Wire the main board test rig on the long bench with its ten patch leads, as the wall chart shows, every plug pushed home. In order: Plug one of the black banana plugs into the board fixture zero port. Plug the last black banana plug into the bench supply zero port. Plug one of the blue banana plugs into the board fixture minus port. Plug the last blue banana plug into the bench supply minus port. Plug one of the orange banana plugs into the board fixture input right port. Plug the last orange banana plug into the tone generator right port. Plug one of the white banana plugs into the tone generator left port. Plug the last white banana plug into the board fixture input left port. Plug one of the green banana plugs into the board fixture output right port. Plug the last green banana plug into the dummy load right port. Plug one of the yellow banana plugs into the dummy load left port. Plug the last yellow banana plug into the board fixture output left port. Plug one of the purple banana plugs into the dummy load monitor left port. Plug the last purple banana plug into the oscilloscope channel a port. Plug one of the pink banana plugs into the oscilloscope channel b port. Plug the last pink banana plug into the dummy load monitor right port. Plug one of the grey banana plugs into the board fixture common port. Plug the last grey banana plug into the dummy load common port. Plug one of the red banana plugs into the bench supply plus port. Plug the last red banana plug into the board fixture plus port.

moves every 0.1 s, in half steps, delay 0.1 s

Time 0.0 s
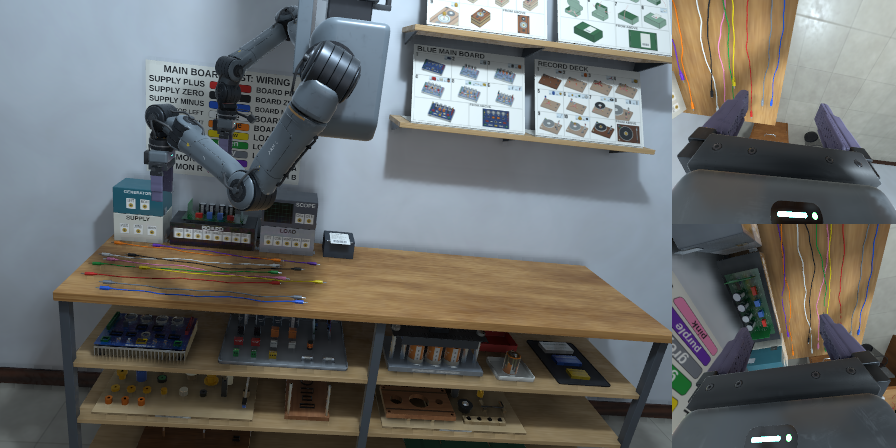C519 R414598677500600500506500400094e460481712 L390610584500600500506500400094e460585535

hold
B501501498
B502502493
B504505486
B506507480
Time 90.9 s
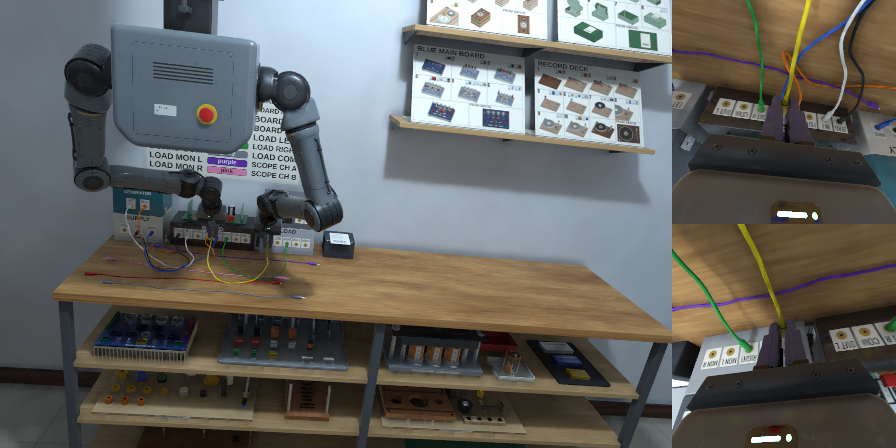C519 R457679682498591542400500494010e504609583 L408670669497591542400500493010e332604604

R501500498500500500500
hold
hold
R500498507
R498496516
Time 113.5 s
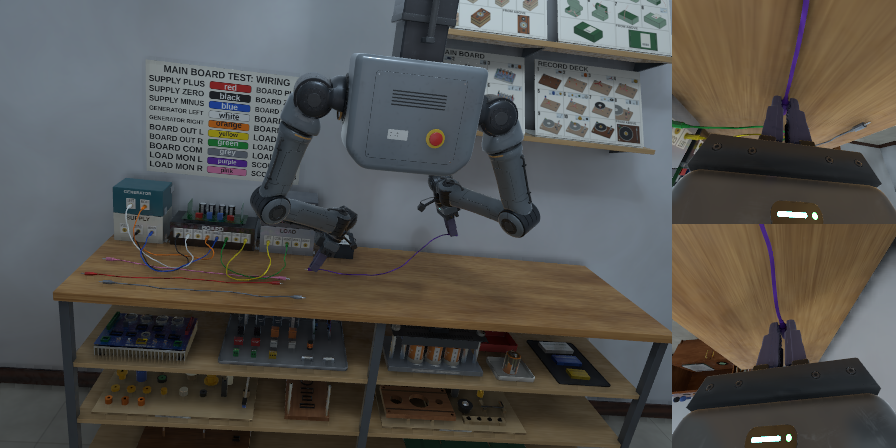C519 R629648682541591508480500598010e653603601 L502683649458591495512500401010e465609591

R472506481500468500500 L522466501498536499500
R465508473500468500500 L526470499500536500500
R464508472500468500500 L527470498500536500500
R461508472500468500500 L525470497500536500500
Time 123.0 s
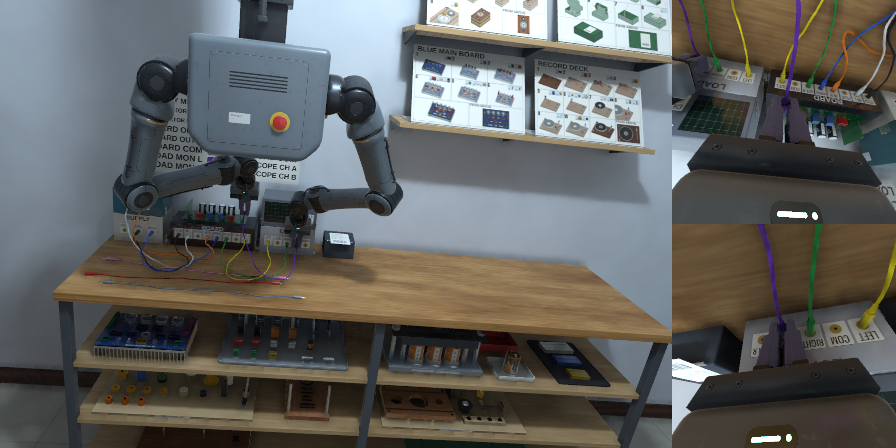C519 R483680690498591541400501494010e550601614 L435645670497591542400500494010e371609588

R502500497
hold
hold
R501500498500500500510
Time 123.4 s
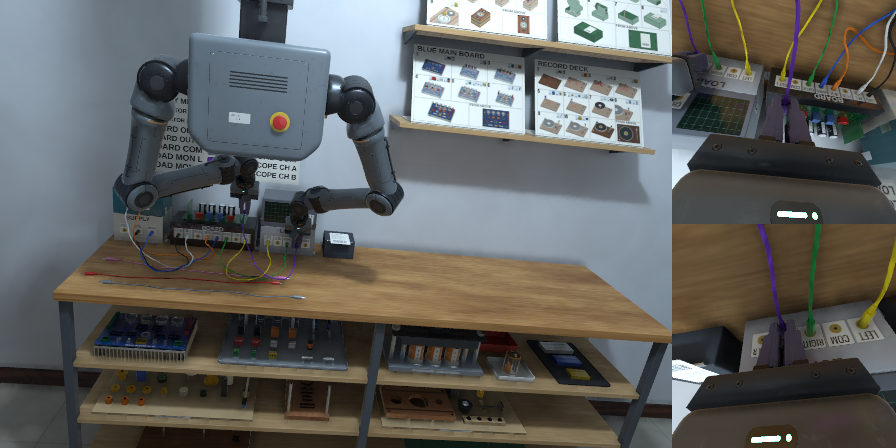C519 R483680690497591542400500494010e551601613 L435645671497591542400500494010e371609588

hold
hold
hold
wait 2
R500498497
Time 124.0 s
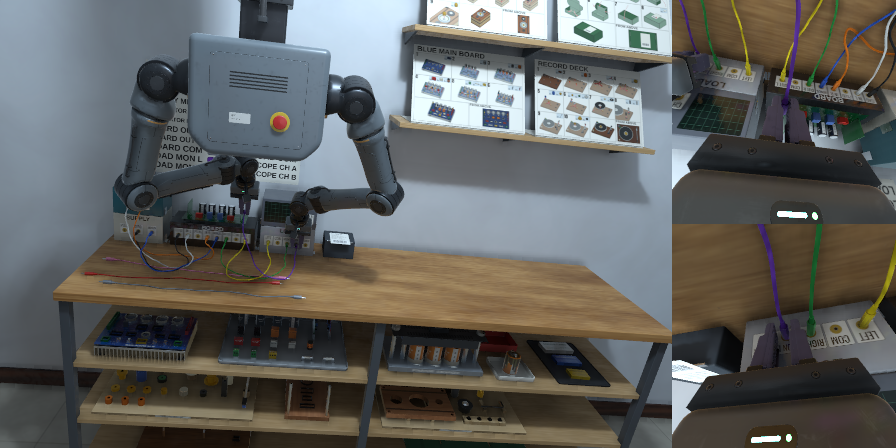C519 R483680689497591542400500494020e551601613 L435645671497591542400500494010e371609588

R501484483
R506466466 L504500501
R525458451e543488470 L522502501
R547454443 L539504505
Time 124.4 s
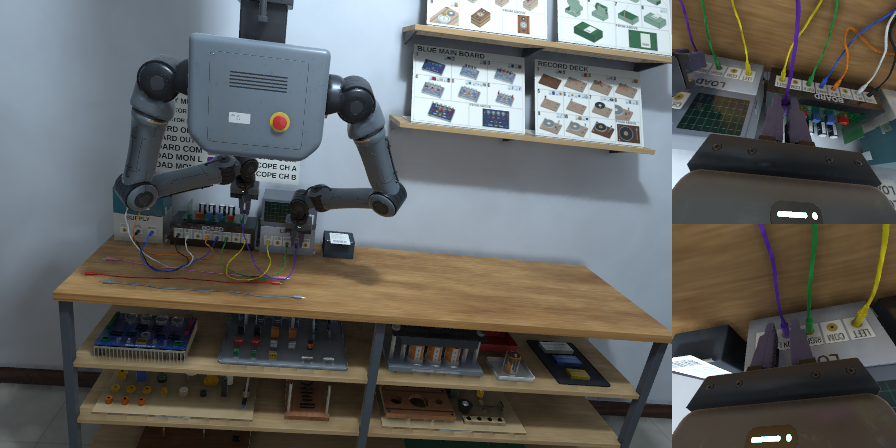C519 R483676686497591542400500494020e553601610 L435645671497591542400500494010e371609588

R571458446 L563504510
R586466450 L578504510
R594470453 L585506510
R594470453e580434461 L587506511
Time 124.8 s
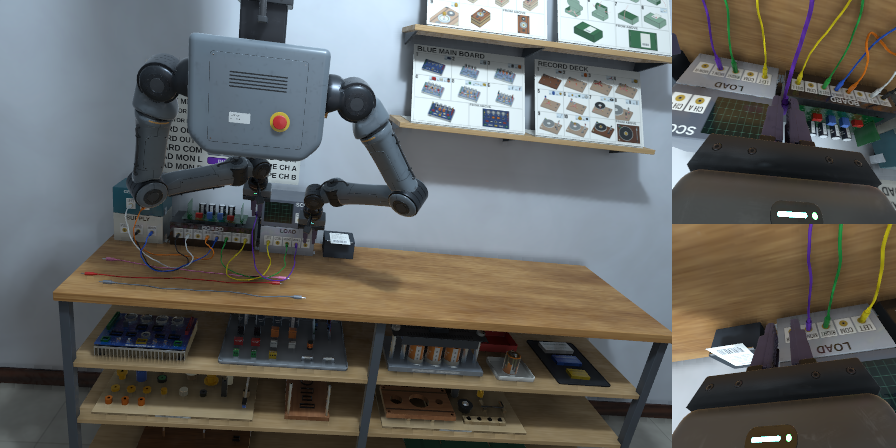C519 R498667674497591542400500494020e568594600 L448646673497591542400499494010e377608597

R594470453 L585506510
R594470456 L585506510
R594472453 L585506510
R593470455 L583506511
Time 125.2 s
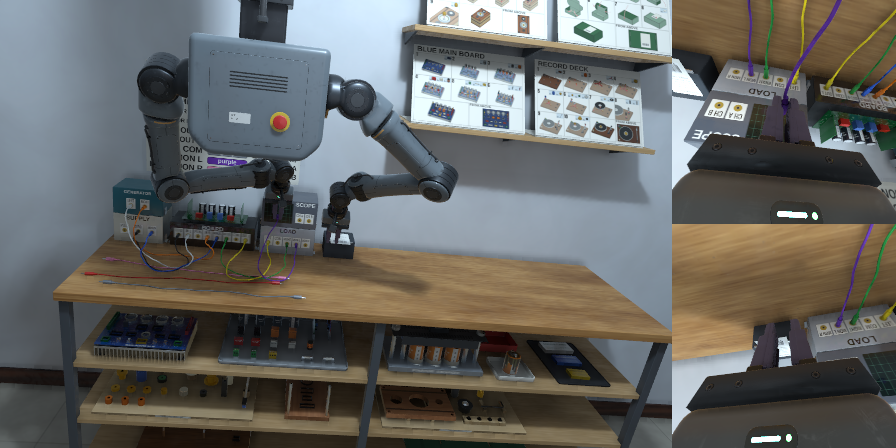C519 R518660663497591542400500494020e586577591 L467647675497591542400499494010e390606607

R583472461 L575512520
R567478468 L561522529
R537488481 L533528533
R513496493 L508530532
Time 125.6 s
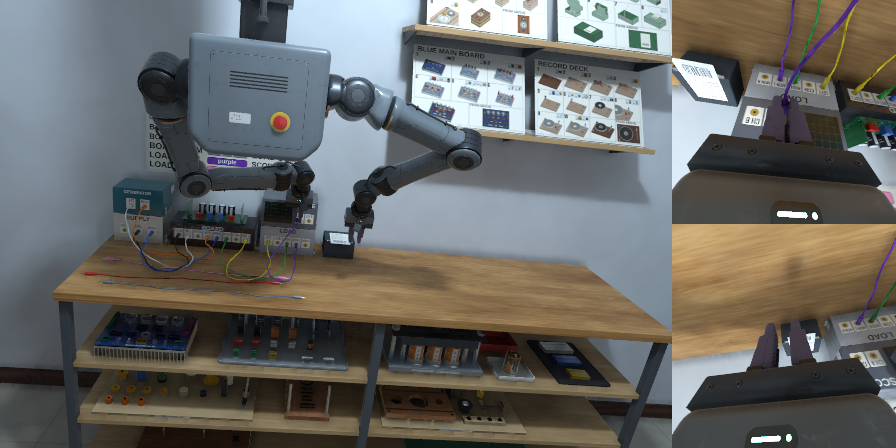C519 R536654654497591542400500494020e598552590 L483650679497591542400499494010e405602613

R500500497 L495520519
hold
hold
hold
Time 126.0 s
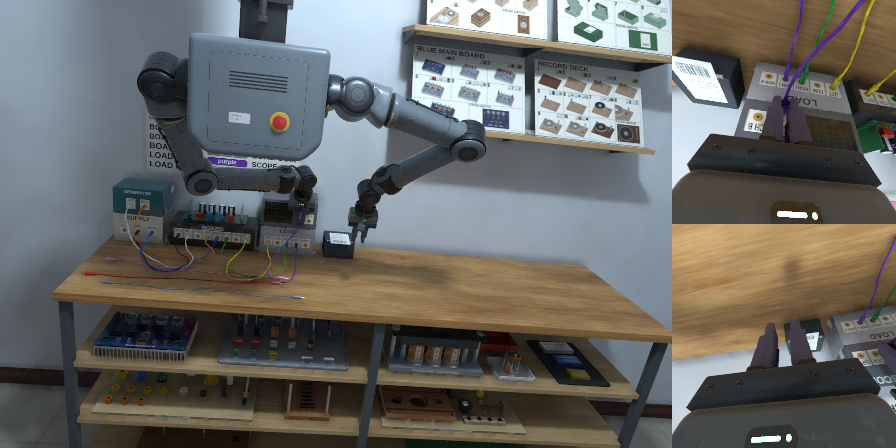C519 R538653653497591542400500494020e599549591 L485654684497591542400500494010e408601614

hold
hold
L500500510
L498500519500502500500
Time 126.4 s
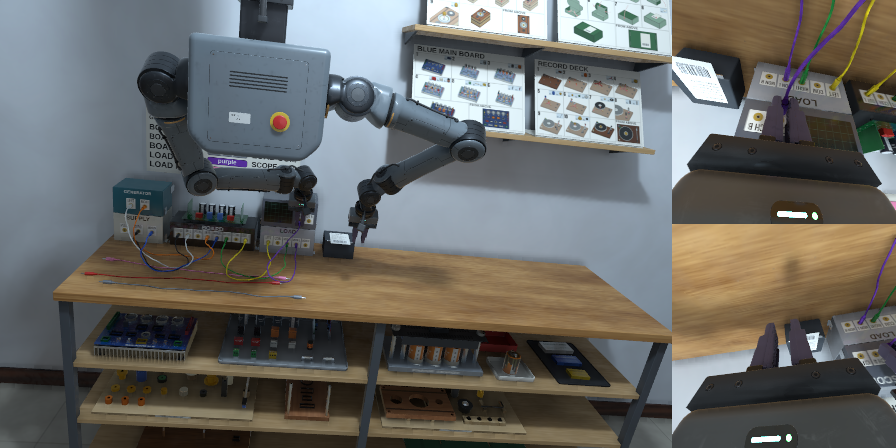C519 R538653653497591542400500494020e599549591 L485654683497591542400500494010e408601614

L497498520
L498498516
L499500514
L498498516
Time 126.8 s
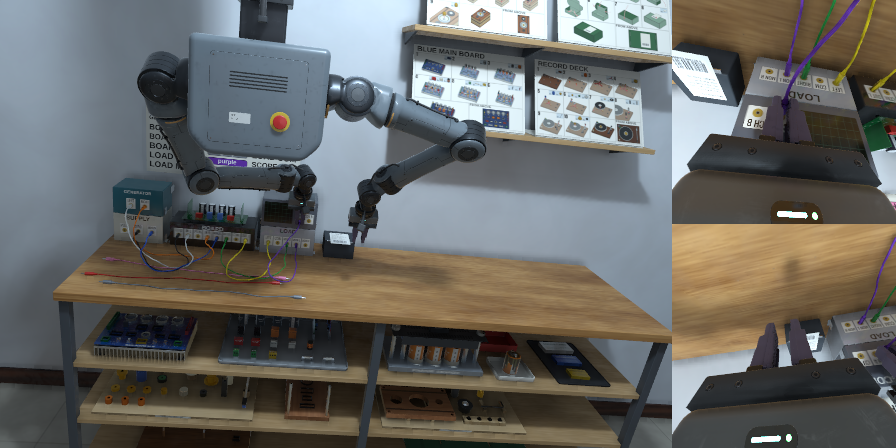C519 R538653653497591542400500494020e599549591 L484654687498591542400500495010e409600615

L497498513501500498500
hold
hold
hold
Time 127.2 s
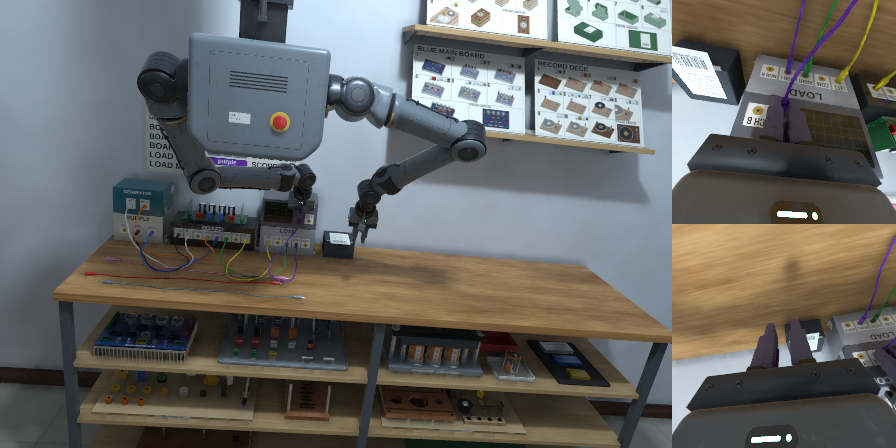C519 R538653653497591542400500494020e599549591 L484654688498591542400500495010e410600616

L498496516
L498494526504498501500
L497492533507498500500
L496492538
L497494523
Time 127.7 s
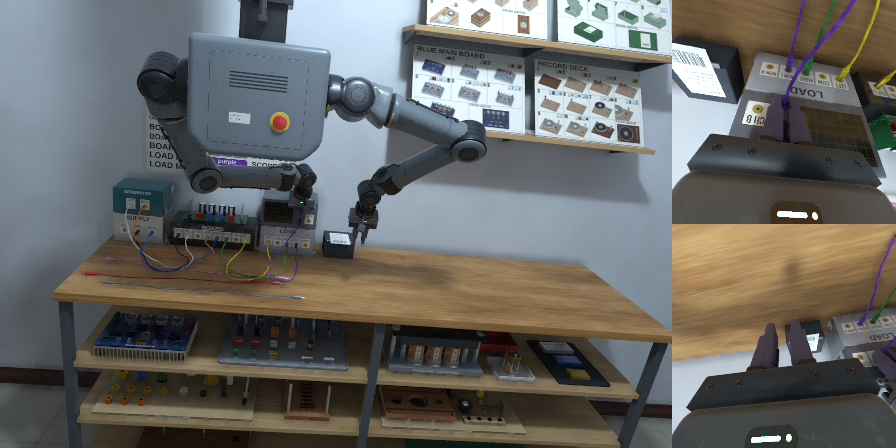C519 R538654652497591542400500494020e599549591 L484654690497591542400500495010e411599617

L497496513506500499500
L499498504503500500500
L500500497
L500502497
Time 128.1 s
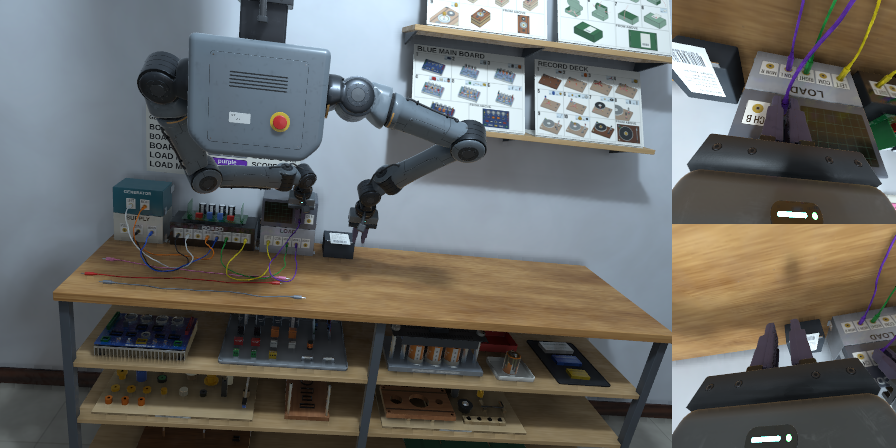C519 R538653653497591542400500494020e599549591 L484654690498591542400500495010e410600616

L500502497500500500500
hold
hold
L500500497498500499510
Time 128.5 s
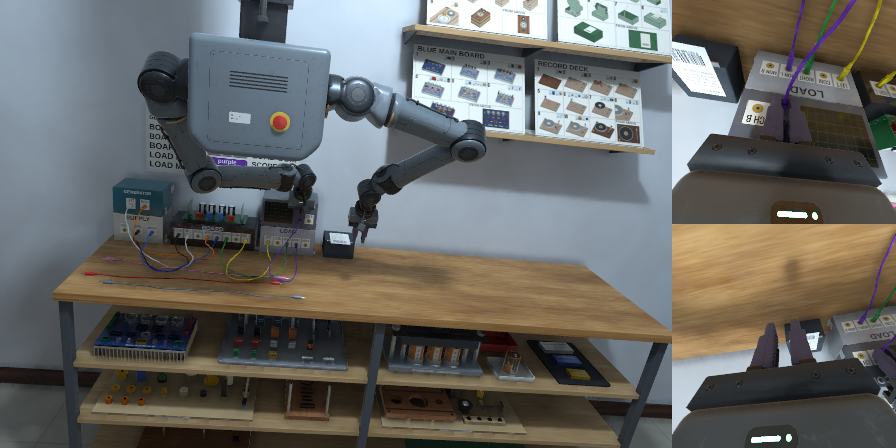C519 R538653653497591542400500494020e599549591 L484654690498590543400500495010e410600616

hold
hold
hold
hold
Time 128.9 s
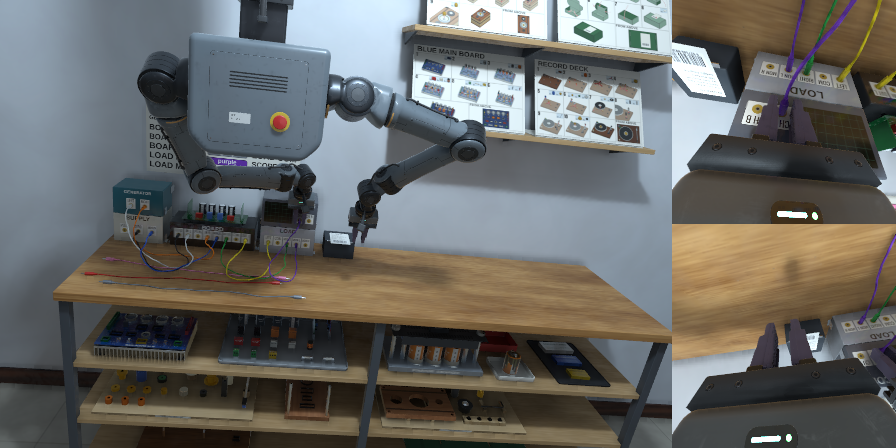C519 R538653653497591542400500494020e599549591 L484655690498591542400501495020e410600616

L500500500
R500500500500504500500 L500492493500498500500
R500500500500510500500 L501476478
R498500499500516500500 L497468465500490500500
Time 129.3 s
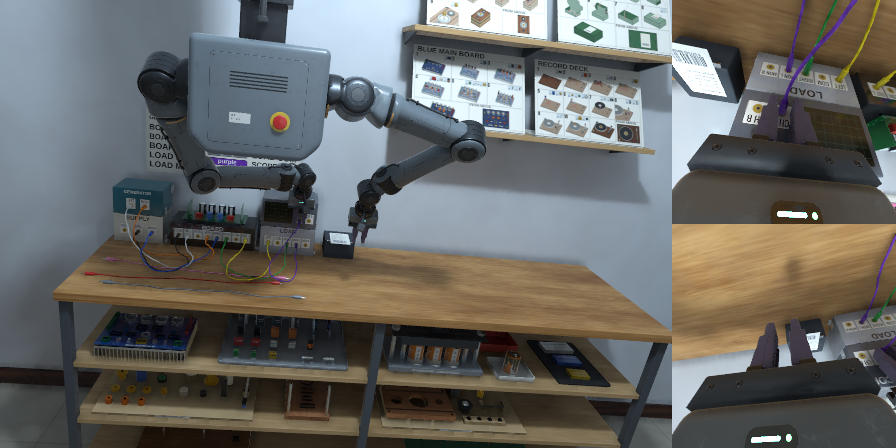C519 R538653653498591542400500496020e599549591 L484653688498591542400501494020e410600616

R495500496500518500500 L487470455499478502500
R485502493500520500500 L473482454499468502500
R473504489500522500500 L452502461500464500500
R462506484500522500500 L434516467500464500500
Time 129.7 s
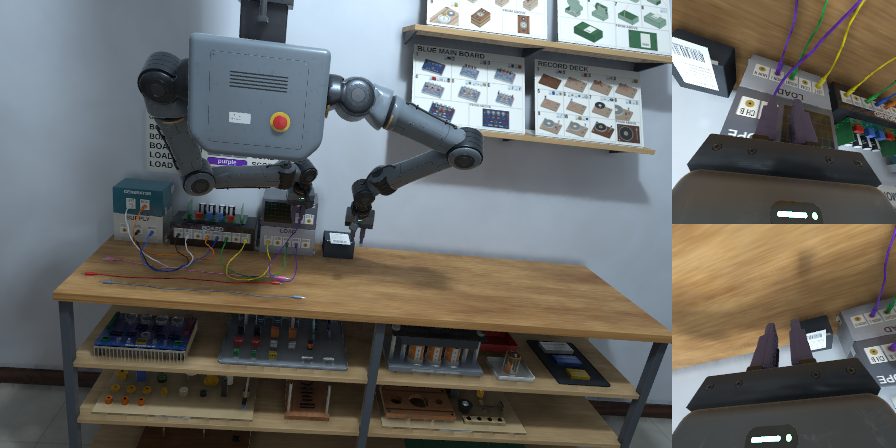C519 R536654652504591542401500511020e598554589 L480648679491591541403501476020e406602615

R462508481500522500500 L430520466499466502500
R463508479500522500500 L433520466499464502500
R462508481500522500500 L434520467500464500500
R462508481500522500500 L433520469502466501500
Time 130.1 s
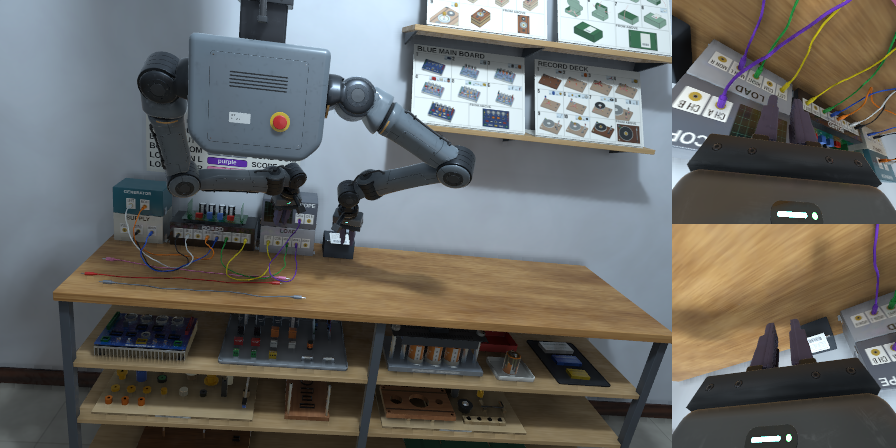C519 R528655648511591540404500527020e593567586 L465652672480591537413501451020e396603613

R462508481500522500500 L432520468499464502500
R463506482500522497500 L433520469499464502500
R463506482501522498500 L433520469500464500500
R461508482500520500500 L432518468500466500500
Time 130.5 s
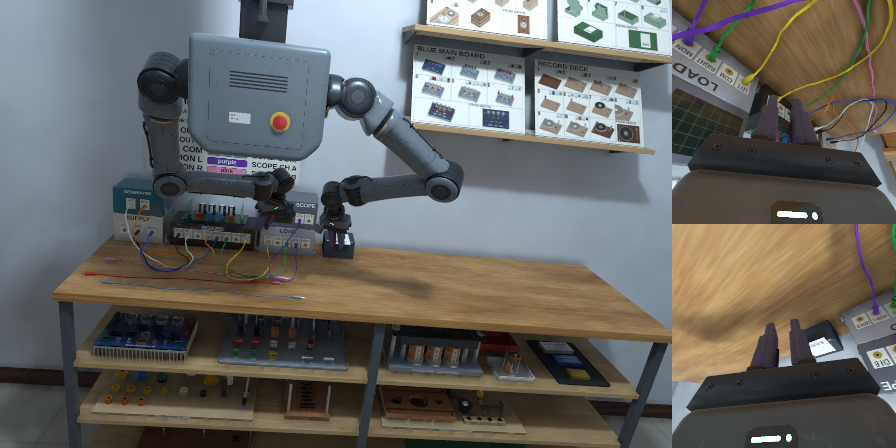C519 R519657644519591538410500543020e586577585 L450657665470591530429500429020e386604611

R465506483500520500500 L434520467500466500500
R461508478500522500500 L434520464499464502500
R462508481500522500500 L436520466499464502500
R461508482500522500500 L433518469500464500500
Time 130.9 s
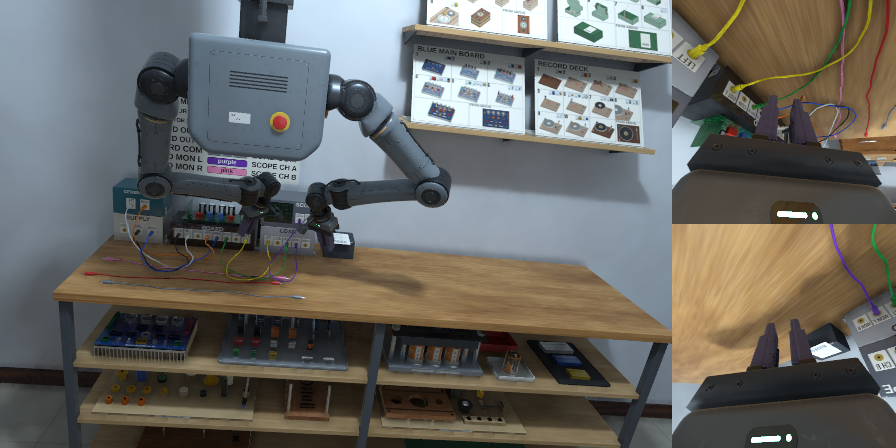C519 R511658640524591535418500557020e581584592 L435661657463591521451500413020e377605607

R460508480500522500500 L433520466500466500500e463504466
R461508478500522500500 L434520464499466502500
R463508479500522500500 L436520466500464500500
R463510482500522500500 L440520469500464500500
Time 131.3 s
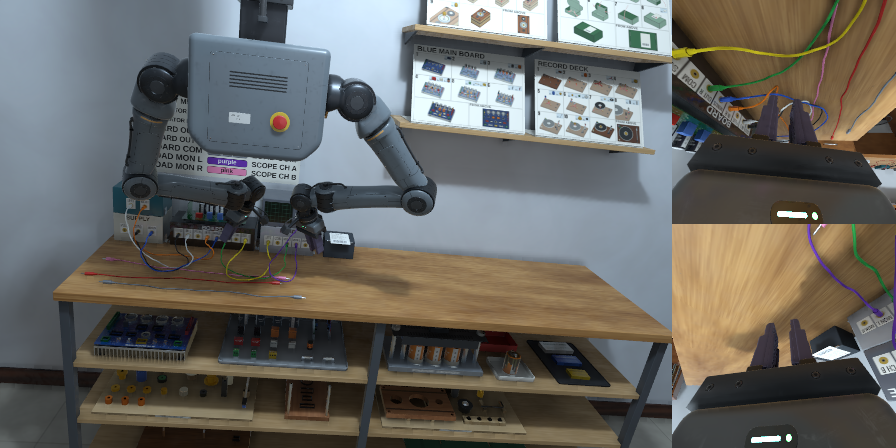C519 R502660635530591530429500570020e572592595 L420665650459591510476500403020e369605600

R465516483500520500500 L443524469500466500500
R475522486500518500506 L458530476500472500500
R489530491500514500500 L478536486499480502500
R498526499500508500500 L494530495499488502500
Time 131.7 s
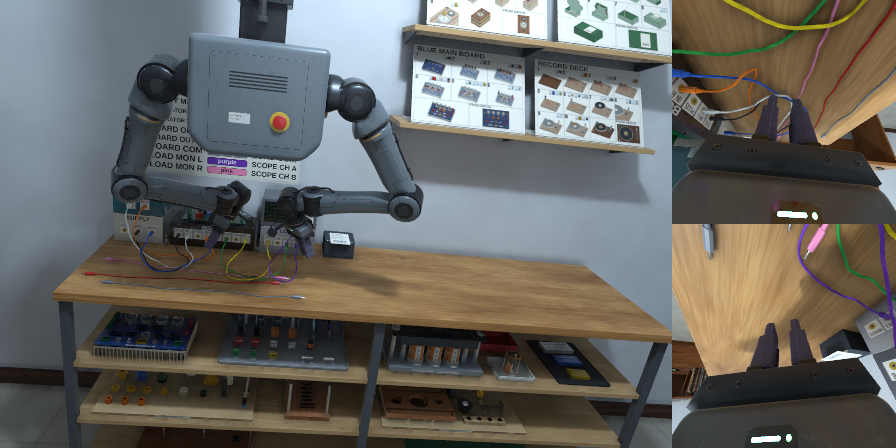C519 R496664632534591525440500580020e564598596 L409671644458591500499500400020e364606593

R500512500 L500514500500494500500
hold
R500502500
hold
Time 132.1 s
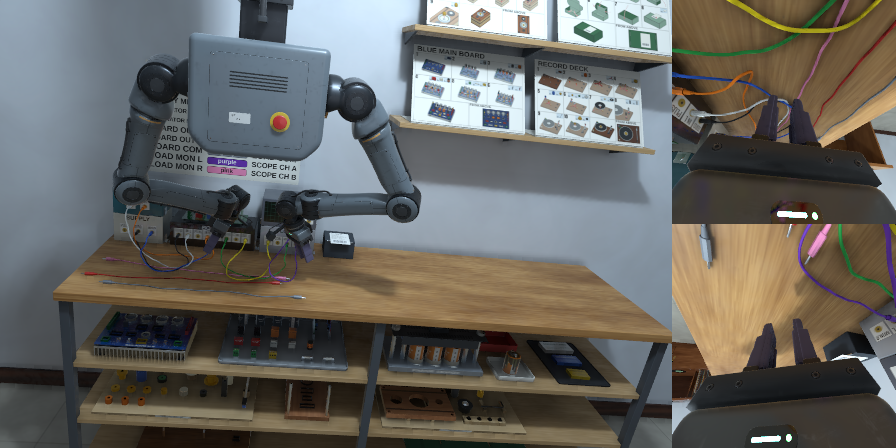C519 R495667632534591525442500581026e563599596 L409674644458591498504500400020e366607591

hold
hold
hold
B500505500
B501516500
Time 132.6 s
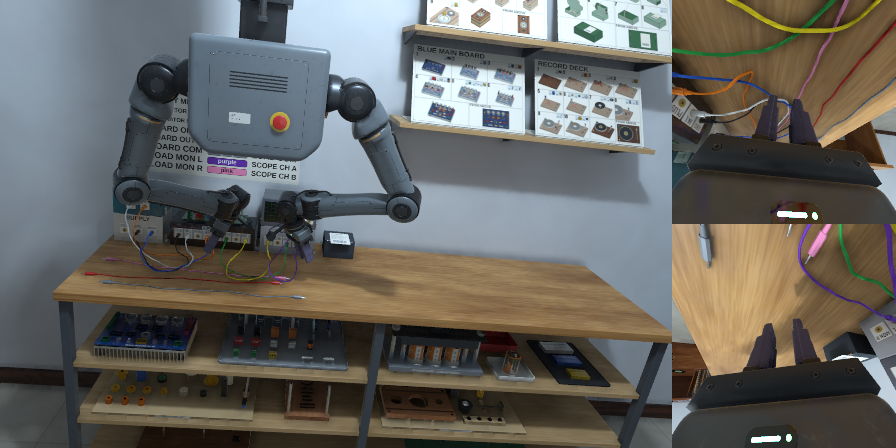C519 R496667632534591525442500581026e563599596 L409674644458591498504500400020e366607591

B501528500
R490500500 B501538499
B501547499
B502554499
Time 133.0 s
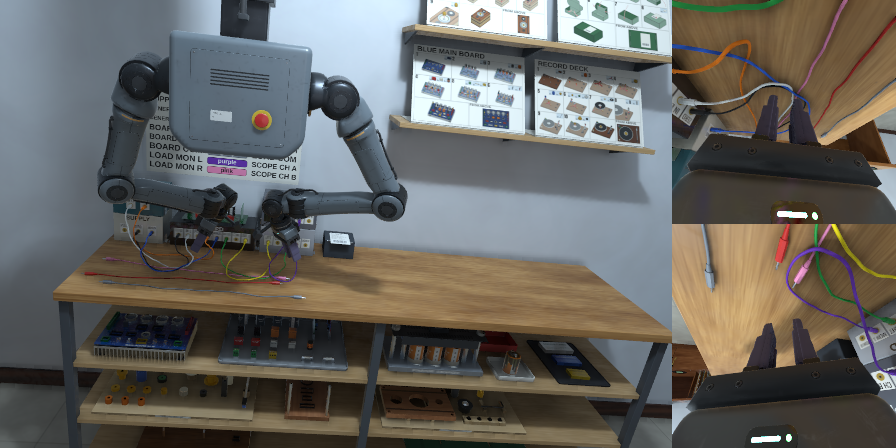C519 R482667631534591524442500582026e552599596 L396674643458591498503500400020e355607591

B502560499
B502563499
L498500499 B502564499
B502564499
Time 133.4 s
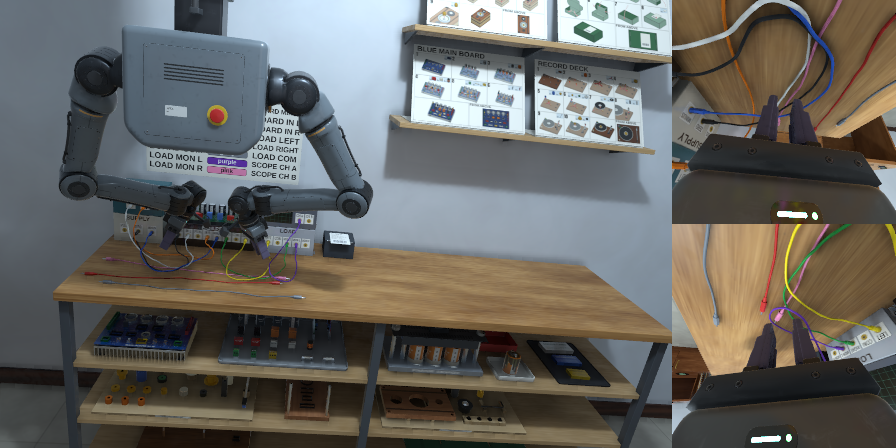C519 R455667629534591524442500582026e526599594 L369674642458591498503500400020e329607590

B502562499
B502557499
B502550499
B502542500
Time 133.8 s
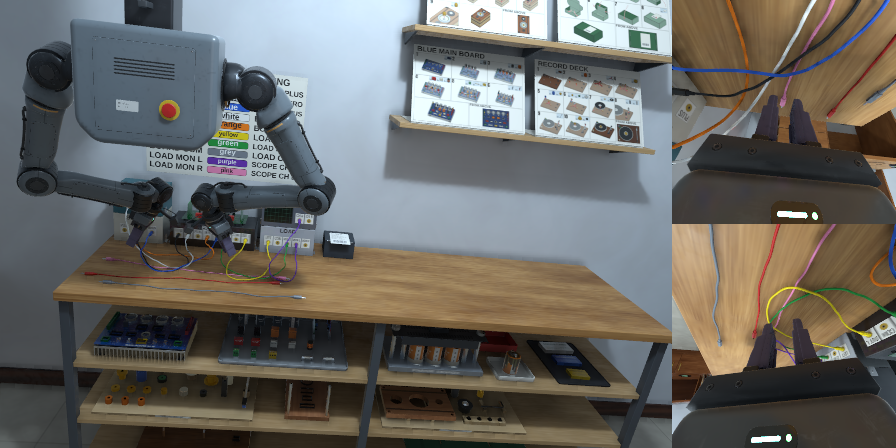C519 R429667628534591524443500582026e499599592 L342674641458591498503500400020e302607589

B501533500
B501523500
B500511499
hold
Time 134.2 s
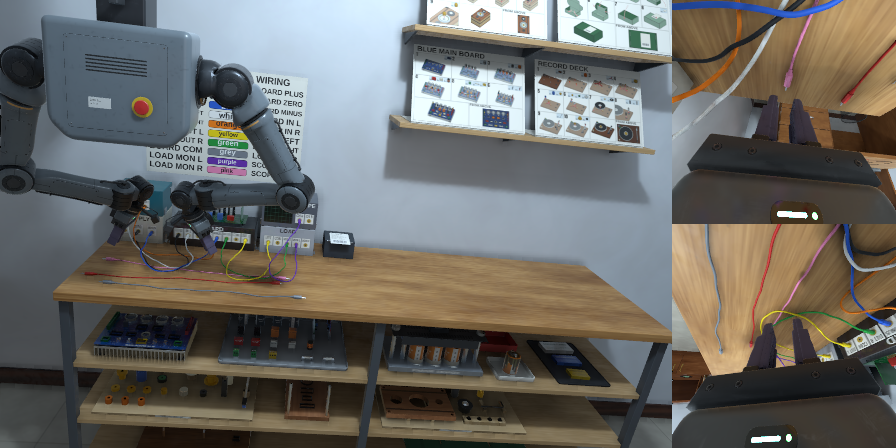C519 R415667627534591524443500582026e483599591 L329674640458591498503500400020e286607588

hold
hold
hold
hold
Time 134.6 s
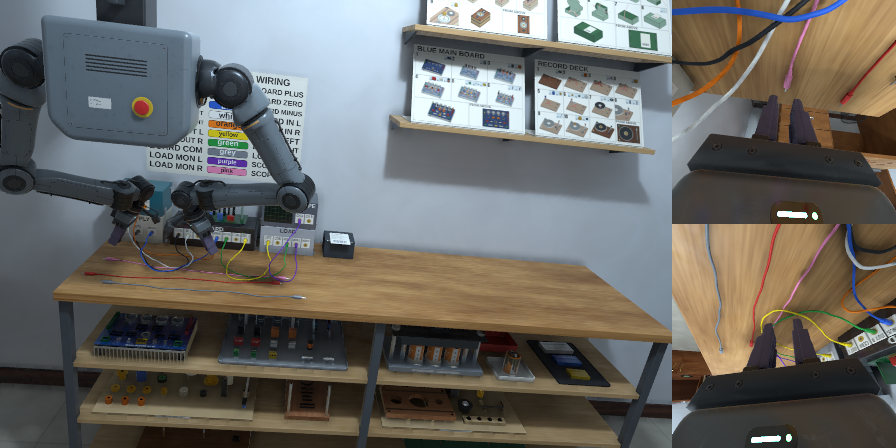C519 R416667627535591524443500582026e483599591 L330674640458591499503500400020e286607588

hold
L500502500
L497516498
L494534495
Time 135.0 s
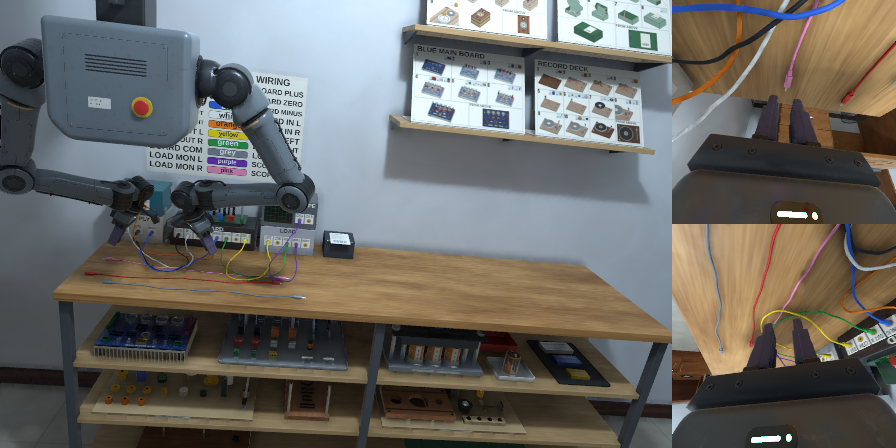C519 R416667627535591524443500582026e483599591 L330675640458591499503500400020e286607588

L493546492500498500500
L495548494
L497542498
L498536499
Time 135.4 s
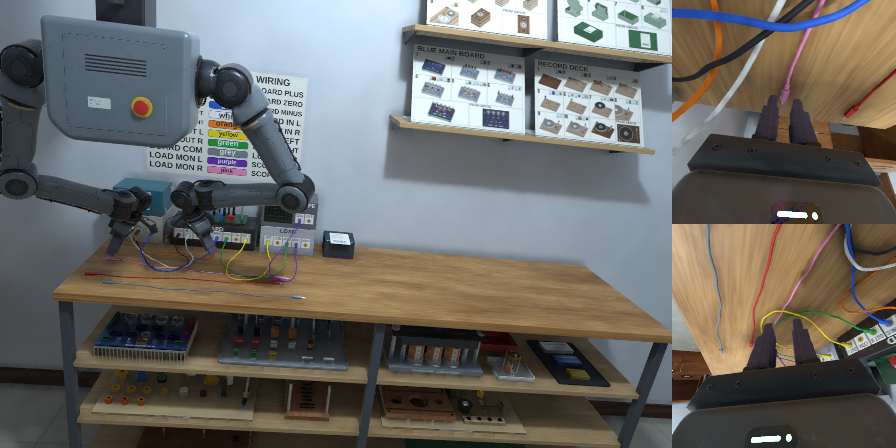C519 R416667627535591524443500582026e483599591 L328684639458591498504499400020e289609584

L500526500
L501518498
hold
L500502500
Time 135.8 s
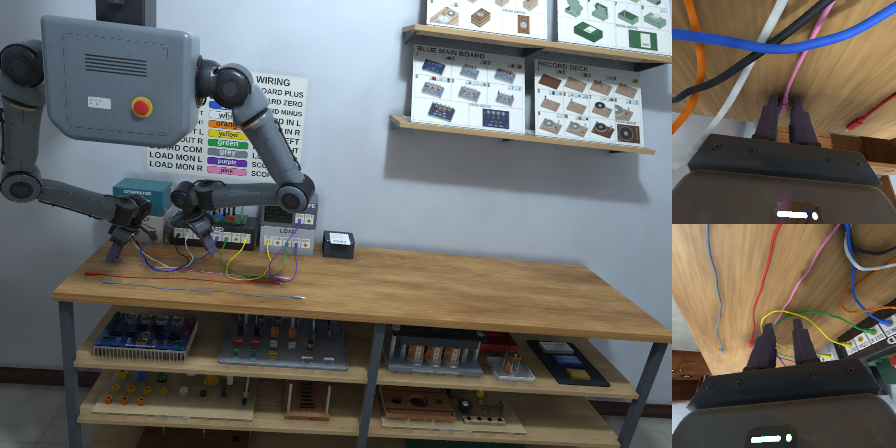C519 R416667627535591524443500582026e483599591 L328689639458591498504500400020e293610582

L500502500500500500480
hold
hold
hold
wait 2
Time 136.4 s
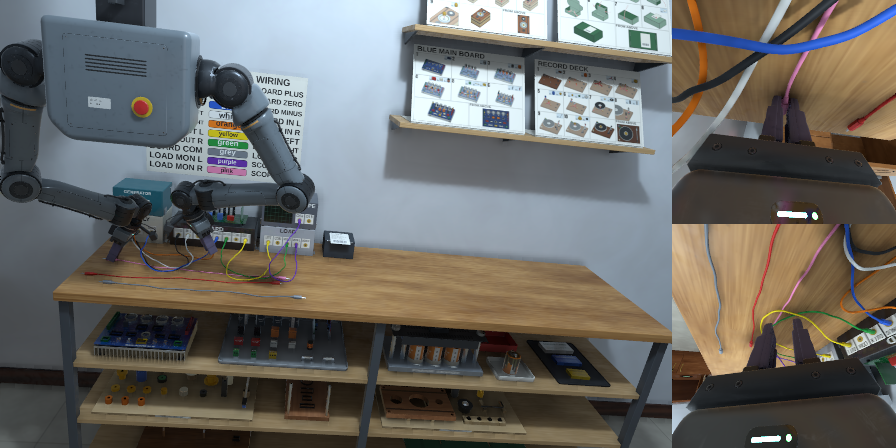C519 R416667627535591524443500582026e483599591 L328689639458591499504500400010e293610582

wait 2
R501500498500502500500 L501482498
R501500498500504500500 L502462494500498500500
R500500500501506498500 L493448482500496500500
R500500500501508498500 L481448463500494500500
